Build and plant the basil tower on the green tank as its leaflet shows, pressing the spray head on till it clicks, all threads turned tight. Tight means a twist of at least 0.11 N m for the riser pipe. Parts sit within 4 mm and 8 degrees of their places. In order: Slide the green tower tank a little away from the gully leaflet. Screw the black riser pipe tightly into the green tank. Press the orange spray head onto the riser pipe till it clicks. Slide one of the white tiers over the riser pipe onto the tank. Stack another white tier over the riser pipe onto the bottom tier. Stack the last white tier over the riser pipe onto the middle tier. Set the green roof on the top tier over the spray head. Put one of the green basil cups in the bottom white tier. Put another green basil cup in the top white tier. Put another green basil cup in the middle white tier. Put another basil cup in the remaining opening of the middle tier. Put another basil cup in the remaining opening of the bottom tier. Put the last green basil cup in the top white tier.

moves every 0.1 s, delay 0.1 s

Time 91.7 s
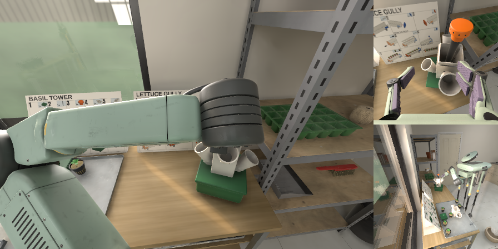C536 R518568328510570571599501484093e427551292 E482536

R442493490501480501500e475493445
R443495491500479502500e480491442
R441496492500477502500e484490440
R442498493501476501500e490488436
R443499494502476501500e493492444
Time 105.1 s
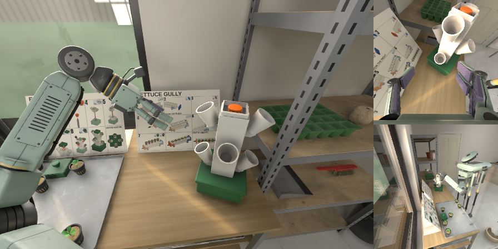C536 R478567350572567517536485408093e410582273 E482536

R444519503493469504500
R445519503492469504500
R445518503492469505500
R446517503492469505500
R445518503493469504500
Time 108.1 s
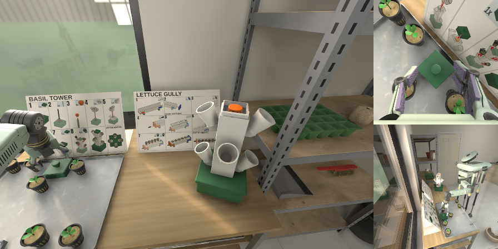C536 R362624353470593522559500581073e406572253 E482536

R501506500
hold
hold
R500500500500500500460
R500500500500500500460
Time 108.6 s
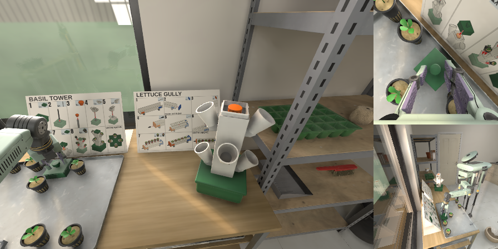C536 R362627353470593522560500580039e406574253 E482536

hold
hold
hold
hold
R500497500
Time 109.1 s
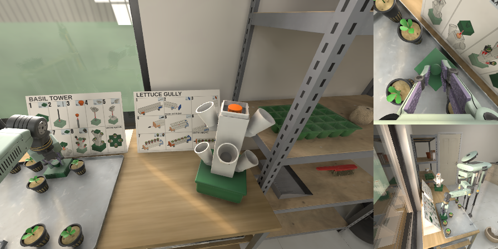C536 R362627353470593522560500580024e406574253 E482536

R500483500
R502467499
R510453499500503500500
R519449499500506500500
R528452498500509500500
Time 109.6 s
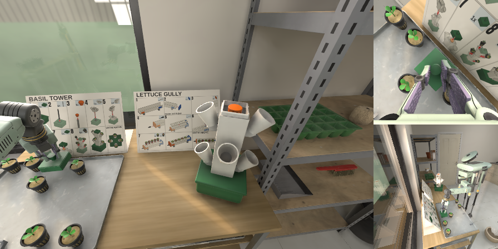C536 R365613353471593523562500579023e407568253 E482536

R535457498500511500500
R540457498500513500500
R541459498499514500500
R541459497499515499500
R540460497500515499500
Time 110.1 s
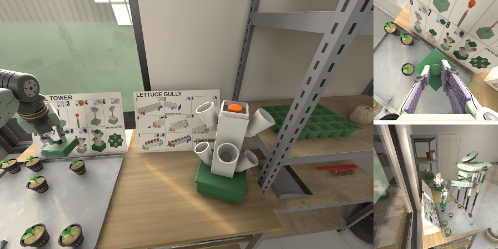C536 R383590352476593528577501564023e409557248 E482536

R540459498500516499500
R541460498500517500500
R542459498500518500500
R541460497500518500500
R540459498500518499500
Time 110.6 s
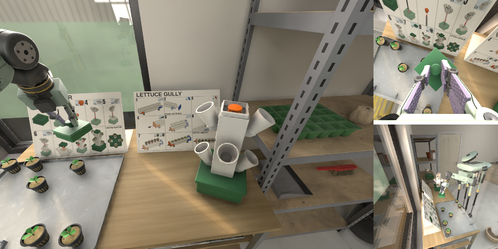C536 R404569350485593535592501538023e412548246 E482536

R540460498499519499500
R541461498499519500500e508488513
R544461498500519500500
R546464498500520500500
R547468497500519499500
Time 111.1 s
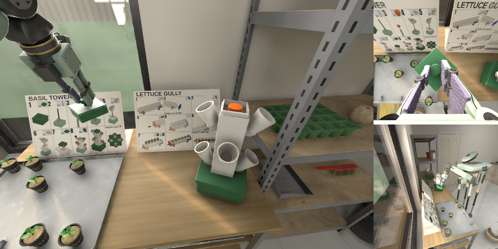C536 R426548349497593537600501505023e416541251 E482536

R549473497500519499500
R552477497500519500500
R555481497500520500500
R556486496500519500500
R557491496500519499500
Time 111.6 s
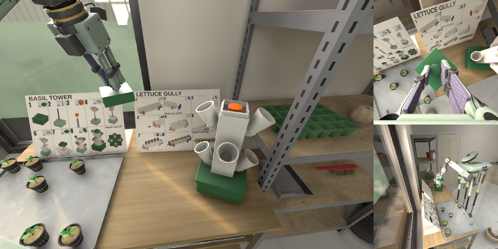C536 R453536348510593536596501471023e420535258 E482536

R556495496500519499500
R557498496500519499500
R558499496500518500500
R559500496500517500500
R558500496500517500500e515498529
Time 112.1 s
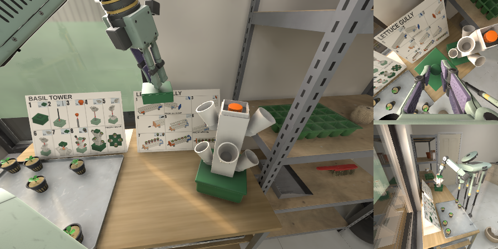C536 R482534346521593530581501442023e425532269 E482536

R557500496500517499500e516505539
R558500496500516499500e519505540
R558500496500515499500
R558500496500514500500e527499534
R557499496500513500500e530502538
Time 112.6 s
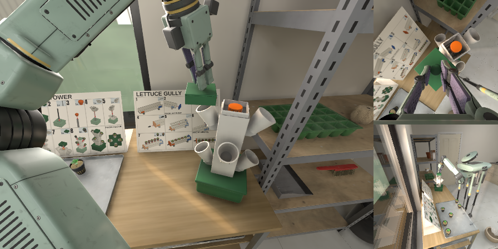C536 R512534344529593523562500421023e434532286 E482536

R555501496500511499500e530501533
R542505497500508499500
R529508497500506499500
R513506499
hold
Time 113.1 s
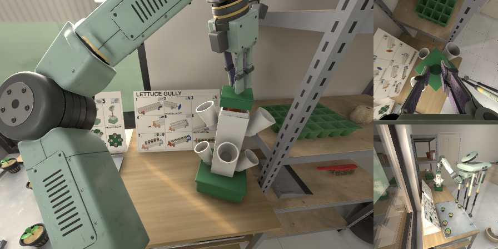C536 R534536342532593518549500413023e447532300 E482536

hold
hold
R499504501500501500500
R499509502
R499511502
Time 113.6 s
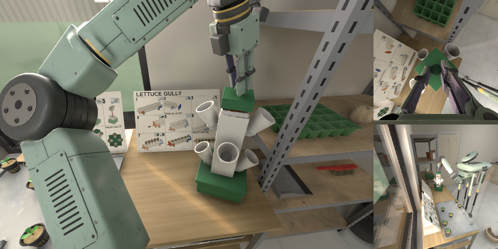C536 R534537342533593518548500412023e447532300 E482536

R500510501
R500508500
R500508500
hold
hold
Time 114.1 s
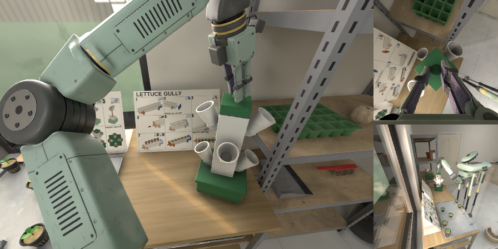C536 R534542343533593518548500412023e445535301 E482536

hold
R500500500500500500540
R500500500500500500540
R500500500500500500540
R500500500500500500536
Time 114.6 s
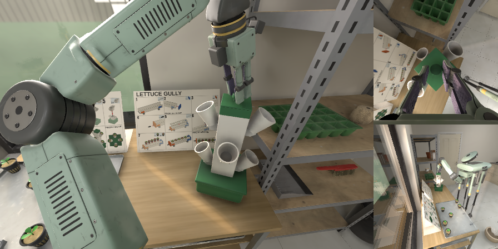C536 R534542343533593518548500412036e445535301 E482536

hold
hold
hold
hold
R499498500
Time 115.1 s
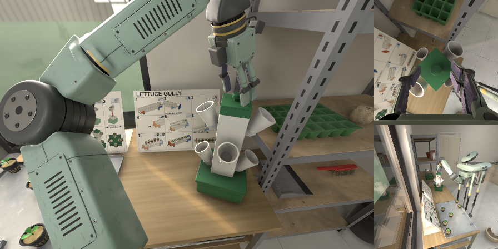C536 R534542343533593518548500412068e445535301 E482536

R492487500
R482478499500499501500
R466489500499495501500
R453509502498492501500
R446522505497489501500
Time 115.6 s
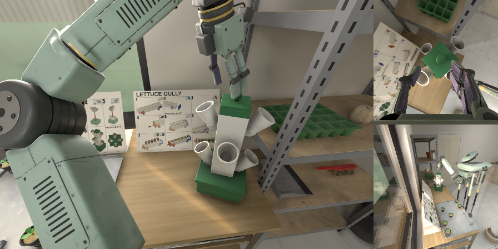C536 R524537343531593518552500414068e443534298 E482536

R445526505496488501500
R447526504496487502500
R448525503496486502500
R447525504496485502500
R446525504495484502500
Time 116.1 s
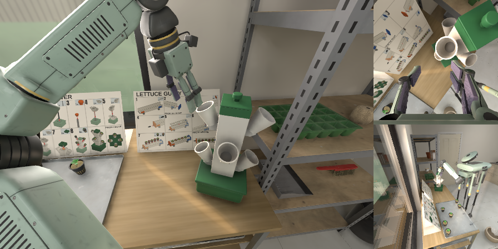C536 R496550345525595519570496428068e426544286 E482536

R445526504495483502500
R447525503495484502500
R447525504495483503500e487502470
R447525504495483503500e490497470
R447525504495482503500
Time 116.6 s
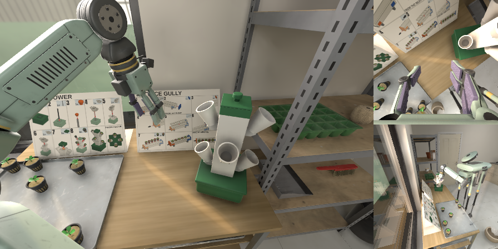C536 R469563347517597517588493453068e416550272 E482536

R446525504495482502500
R445526504496482502500
R445525504496483502500
R447525503495483503500
R448525504495483503500
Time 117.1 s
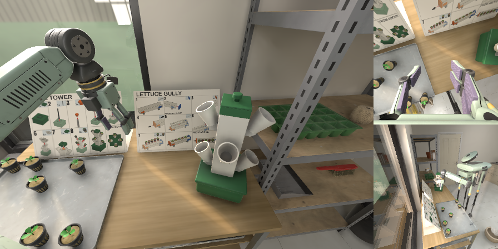C536 R440577348509599512598493483068e412553262 E482536

R448525504496484502500
R445525504496484502500
R446525504496485502500
R447525504496485503500
R448525504497486503500
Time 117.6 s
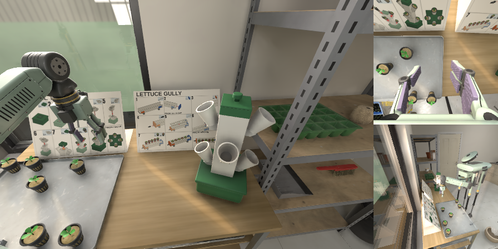C536 R413590350504600506599495511068e411557261 E482536

R447526504497487502500
R450528505497489502500
R455530505497490502500
R468531504498493502500
R482530502500496501500
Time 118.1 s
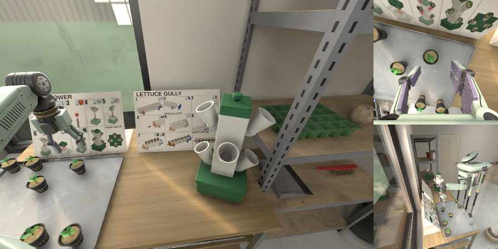C536 R387604352501600500594499533068e410562266 E482536

R494518502
R499507500
hold
hold
R501515500
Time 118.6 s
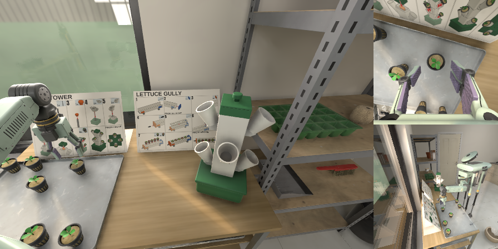C536 R385611352500600500594500534068e410566266 E482536

R501530500
R501536500
R501528500
R500516499
R500506500
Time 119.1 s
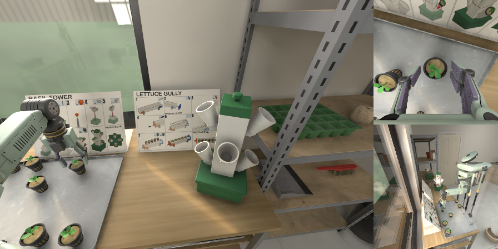C536 R385624352500600500594500534068e408572265 E482536

R500500500
hold
R500500500500500500487
R499500500
R499500499499499500500
hold
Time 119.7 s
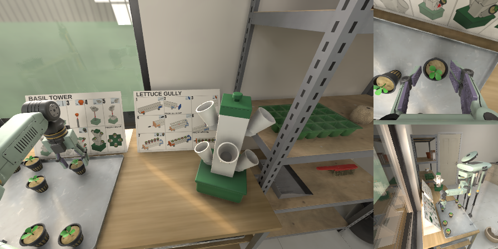C536 R385625352500600500594500534061e408572265 E482536

R500497500
R501483500
R504467500
R516457500499496500500
R530458500497492499500
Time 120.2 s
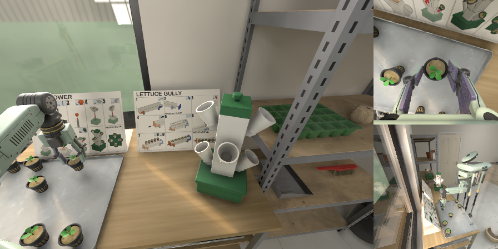C536 R386616351500600499593500536056e409569265 E482536

R544468500495487498500e507474504
R553479500494482497500e508475505
R556488499493479497500e507483507
R558489500493477496500
R559488500492475496500
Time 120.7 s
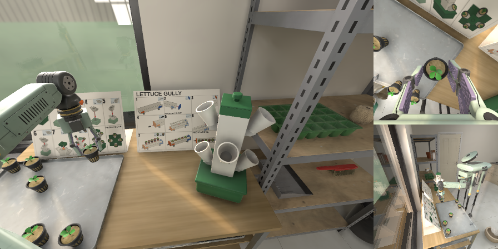C536 R410603351505599491580502561056e412557267 E482536

R559488500491475495500
R559488499491474495500
R559488500491472495500
R558488500491472495500
R560488500491471495500e507495512
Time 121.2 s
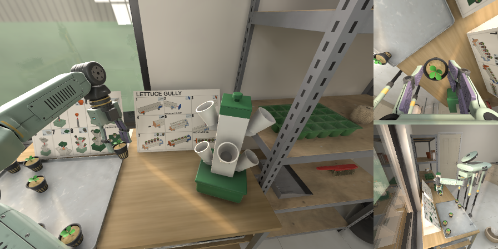C536 R440596351518597482544508589056e416551273 E482536

R559488500491472495500e506496510
R558488500491473495500e507493509
R558488500491473495500
R558488501492474495500e506496509
R558488501492475496500e503507512
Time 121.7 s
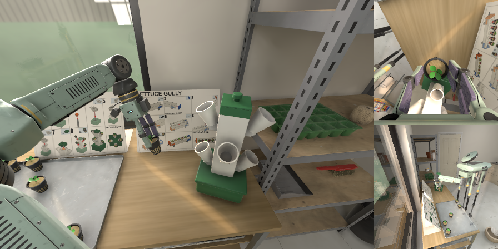C536 R470590351534592480499522598056e420547278 E482536

R558488501493477496500e504505512
R558488501494479496500
R555489501494481496500
R546496500496486497500
R534503499497491498500
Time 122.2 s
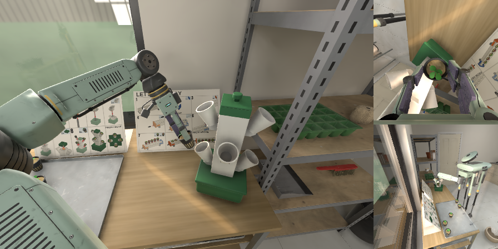C536 R499584352546587484465534587056e424545284 E482536

R519504499
R507502500500498499500
hold
hold
R505512500500500499500
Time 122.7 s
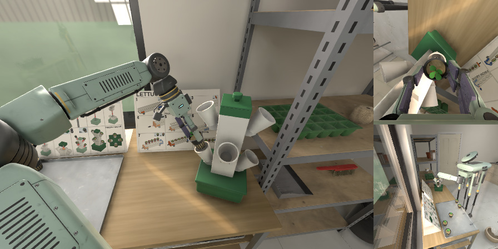C536 R506586351548587486460536585056e426543286 E482536

R512524499
R514528497
R512522497
R507512498
hold
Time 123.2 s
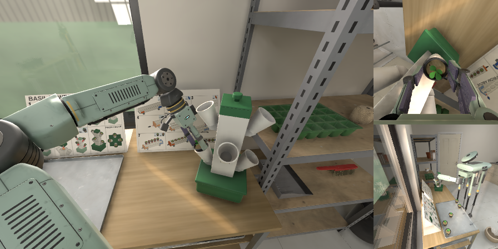C536 R512596350549586486461536585056e426546288 E482536

R500500500
hold
R500500500500500500512
hold
hold
hold
